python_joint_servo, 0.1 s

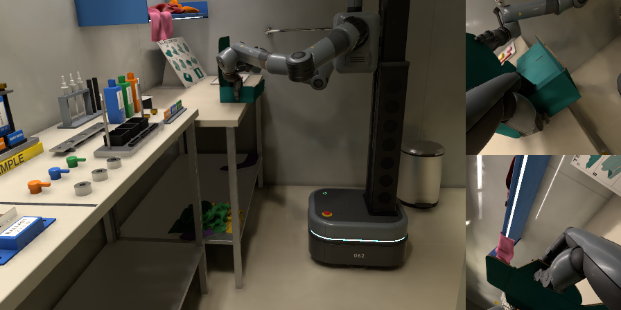R joints 15 17 10 101 99 -53 32, 626 -157 975, 2 98 21, 100 -3 5, 0, tips 17 37 123, 24 50 125, 6 50 124, -13 49 121. L joints 46 54 -41 100 101 -71 -49, 556 115 825, 0 -6 -100, 3 100 -6, 3, tips 17 -44 121, 25 -63 124, 6 -64 124, -14 -65 120. Torso joints 546. Base. Camera 263 1885 1187, 17 -93 -33, -98 -16 -5
right.servo_j([0.259, 0.299, 0.182, 1.770, 1.733, -0.919, 0.551])
right.gripper.move(0.000)
right.move_thumb(0.017, 0.037, 0.123)
right.move_index(0.024, 0.050, 0.125)
right.move_middle(0.006, 0.050, 0.124)
right.move_ring(-0.013, 0.049, 0.121)
left.servo_j([0.809, 0.946, -0.719, 1.743, 1.755, -1.244, -0.864])
left.gripper.move(0.003)
left.move_thumb(0.017, -0.044, 0.121)
left.move_index(0.025, -0.063, 0.124)
left.move_middle(0.006, -0.064, 0.124)
left.move_ring(-0.014, -0.065, 0.120)
torso.move(0.546)
base.move(0.000, 0.000, 0.000)

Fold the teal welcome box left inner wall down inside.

right.servo_j([0.279, 0.301, 0.182, 1.741, 1.747, -0.936, 0.540])
right.move_thumb(0.024, 0.075, 0.102)
right.move_index(0.022, 0.025, 0.112)
right.move_middle(0.006, 0.039, 0.118)
right.move_ring(-0.012, 0.043, 0.117)
left.servo_j([0.803, 0.951, -0.717, 1.749, 1.749, -1.233, -0.848])
left.gripper.move(0.001)
left.move_thumb(0.022, -0.073, 0.104)
left.move_index(0.024, -0.044, 0.117)
left.move_middle(0.006, -0.053, 0.120)
left.move_ring(-0.014, -0.061, 0.119)
